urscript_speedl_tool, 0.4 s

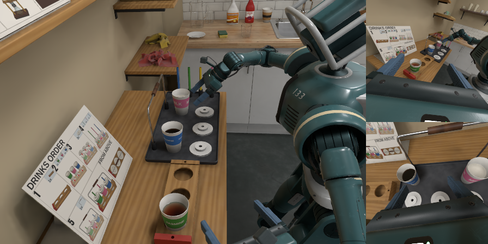R 21 622 1097, -72 69 -4, -6 0 100, 100. L 75 497 383, -37 16 91, 93 0 38, 110. Base. Camera 827, -3 57 82, 100 5 0

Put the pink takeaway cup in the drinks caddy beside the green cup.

speedl(in_tool([0.013, 0.234, 0.012, -0.25, -0.02, 0.23]), a=5) # right
rq_move(24) # right
speedl(in_tool([0.000, 0.000, 0.000, 0.00, 0.00, 0.00]), a=5) # left
rq_move(0) # left
set_base([0.000, 0.000, 0.000])
